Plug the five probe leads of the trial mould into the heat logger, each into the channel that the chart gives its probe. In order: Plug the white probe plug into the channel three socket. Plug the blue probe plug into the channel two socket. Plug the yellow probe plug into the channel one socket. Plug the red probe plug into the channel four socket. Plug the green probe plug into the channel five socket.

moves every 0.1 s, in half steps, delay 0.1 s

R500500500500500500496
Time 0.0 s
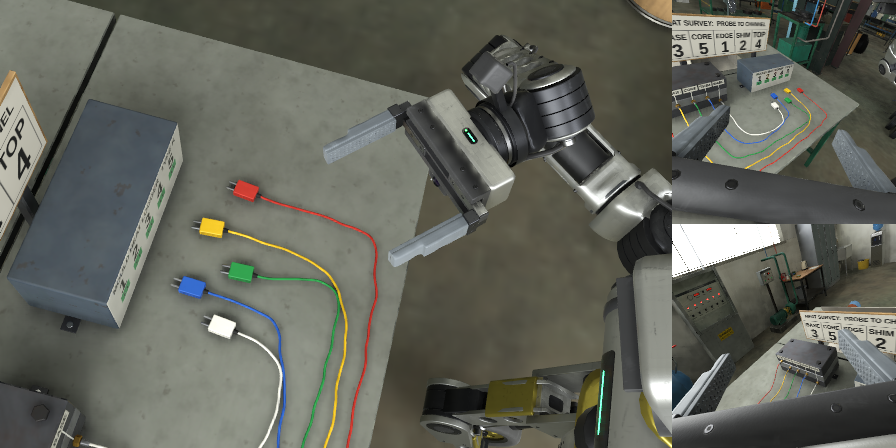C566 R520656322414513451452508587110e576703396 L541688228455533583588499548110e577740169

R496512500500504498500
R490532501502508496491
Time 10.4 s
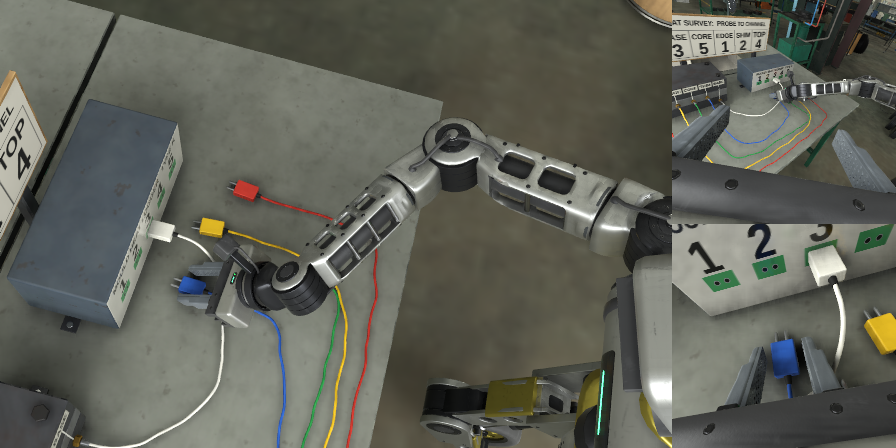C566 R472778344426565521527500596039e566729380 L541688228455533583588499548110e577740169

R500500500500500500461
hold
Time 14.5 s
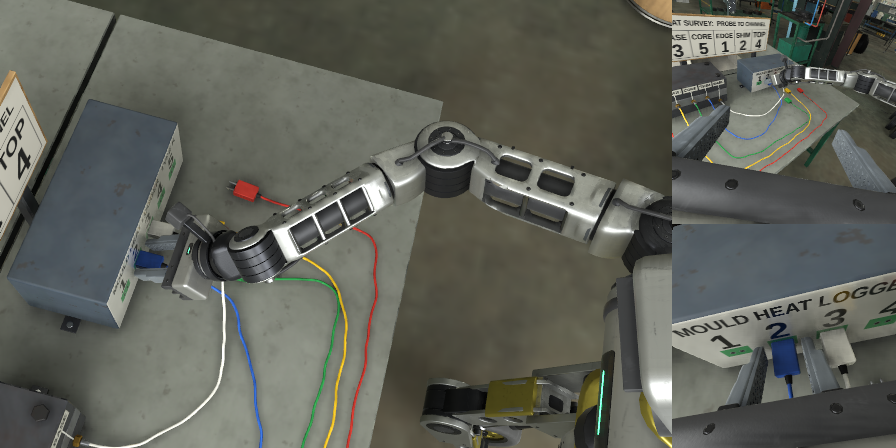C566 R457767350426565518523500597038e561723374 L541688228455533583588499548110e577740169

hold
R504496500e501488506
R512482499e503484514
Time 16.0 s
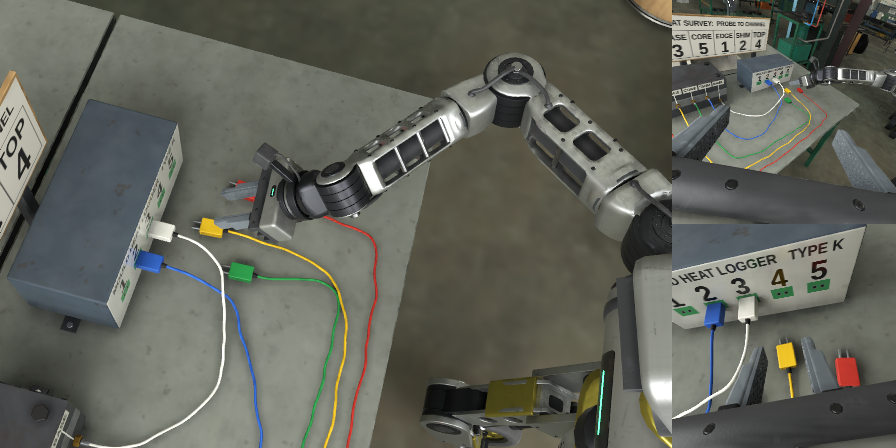C566 R484763369425565512516500599038e586720402 L541688228455532583588499548110e577740169

R490518501500498500500
R480536502e487510489
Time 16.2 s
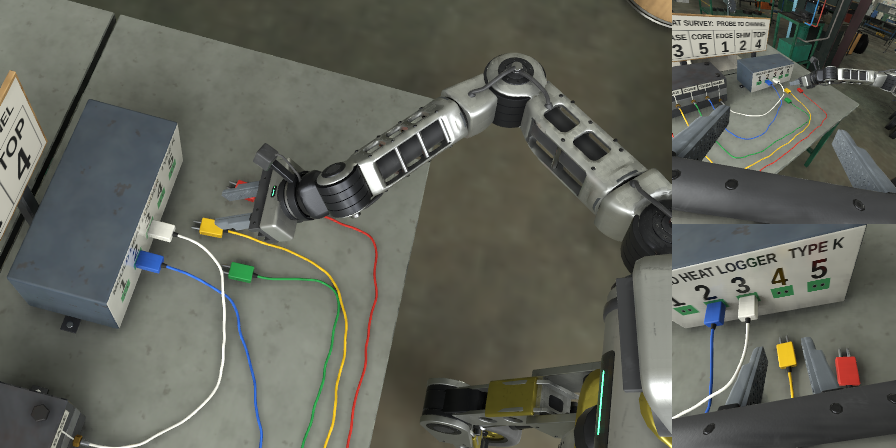C566 R484763369425564512516500599038e585720402 L541688228455532583588499548110e577740169

R474554500502498498500e482516484
R474560498502496500500e480522480
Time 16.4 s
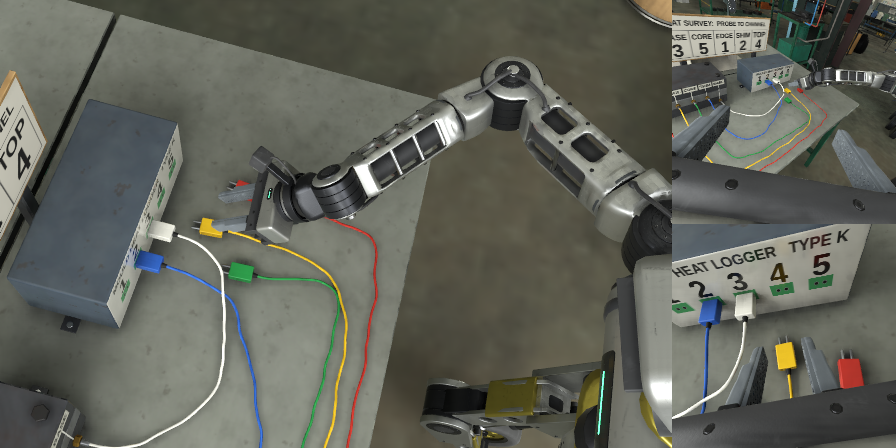C566 R481768370425565512516500599038e583722400 L541688228455533583588499548110e577740169

R482554500
R490538501
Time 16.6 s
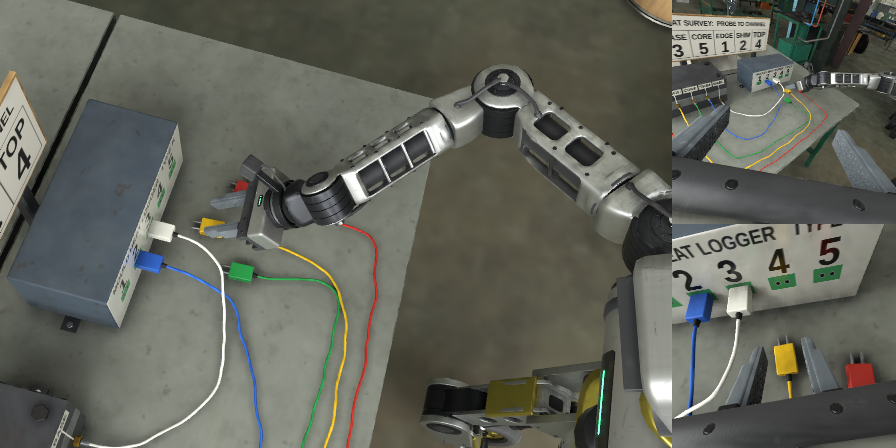C566 R478776369425565511514500599038e581725398 L541688228455533583588499548110e577740169

R498520500
hold
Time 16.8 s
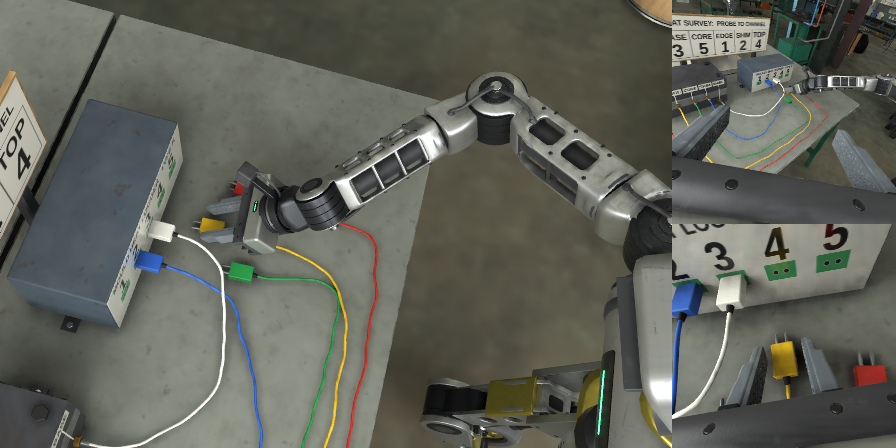C566 R478778370424565511514500599038e581726397 L541688228455533583588499548110e577740169

R500500500
R500500500500500500462
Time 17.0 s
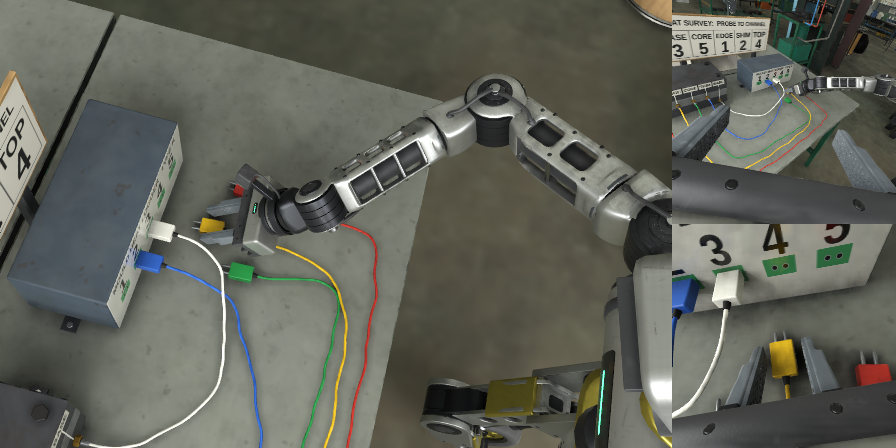C566 R478778369424565511514500599038e581726397 L541688228455533583588499548110e577740169

hold
hold
